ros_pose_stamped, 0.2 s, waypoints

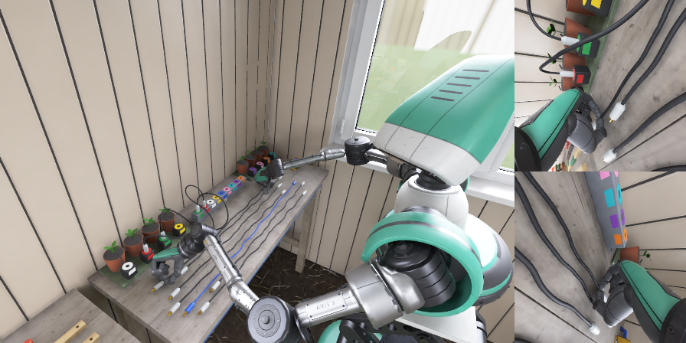R 669 -322 0, -5 -59 -81, 100 3 -8, 0, tips 18 39 106, 19 53 106, 7 45 63, -10 41 57, -22 41 51. L 661 341 1, -7 59 -81, -100 -1 8, 0, tips 18 -41 105, 19 -55 106, 7 -45 63, -10 -43 56, -22 -42 51. Base. Camera 144 680 734, 44 -75 -50, -85 -52 3
right_pose: {position: {x: 0.6688, y: -0.3216, z: 0.0003}, orientation: {x: 0.654, y: 0.690, z: -0.242, w: 0.192}}
right_gripper: {position: 0.0000}
right_thumb: {thumb_x: 0.0184, thumb_y: 0.0390, thumb_z: 0.1057}
right_index: {index_x: 0.0192, index_y: 0.0530, index_z: 0.1058}
right_middle: {middle_x: 0.0066, middle_y: 0.0445, middle_z: 0.0630}
right_ring: {ring_x: -0.0097, ring_y: 0.0414, ring_z: 0.0566}
right_little: {little_x: -0.0218, little_y: 0.0414, little_z: 0.0511}
left_pose: {position: {x: 0.6609, y: 0.3415, z: 0.0006}, orientation: {x: -0.667, y: 0.678, z: 0.245, w: 0.190}}
left_gripper: {position: 0.0000}
left_thumb: {thumb_x: 0.0179, thumb_y: -0.0405, thumb_z: 0.1053}
left_index: {index_x: 0.0190, index_y: -0.0545, index_z: 0.1064}
left_middle: {middle_x: 0.0066, middle_y: -0.0448, middle_z: 0.0630}
left_ring: {ring_x: -0.0105, ring_y: -0.0426, ring_z: 0.0560}
left_little: {little_x: -0.0219, little_y: -0.0417, little_z: 0.0509}
base: {forward: 0.0000, left: 0.0000, turn_left: 0.000}

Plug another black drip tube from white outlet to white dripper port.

right_pose: {position: {x: 0.6688, y: -0.3226, z: 0.0029}, orientation: {x: 0.653, y: 0.690, z: -0.245, w: 0.191}}
right_thumb: {thumb_x: 0.0225, thumb_y: 0.0658, thumb_z: 0.0843}
right_index: {index_x: 0.0253, index_y: 0.0290, index_z: 0.0874}
right_middle: {middle_x: 0.0067, middle_y: 0.0445, middle_z: 0.0626}
right_ring: {ring_x: -0.0107, ring_y: 0.0434, ring_z: 0.0556}
right_little: {little_x: -0.0216, little_y: 0.0420, little_z: 0.0507}
left_pose: {position: {x: 0.6614, y: 0.3435, z: 0.0041}, orientation: {x: -0.667, y: 0.677, z: 0.249, w: 0.188}}
left_thumb: {thumb_x: 0.0220, thumb_y: -0.0664, thumb_z: 0.0841}
left_index: {index_x: 0.0250, index_y: -0.0285, index_z: 0.0864}
left_middle: {middle_x: 0.0066, middle_y: -0.0449, middle_z: 0.0630}
left_ring: {ring_x: -0.0107, ring_y: -0.0428, ring_z: 0.0556}
left_little: {little_x: -0.0214, little_y: -0.0415, little_z: 0.0516}
base: {forward: 0.0001, left: 0.0000, turn_left: 0.000}
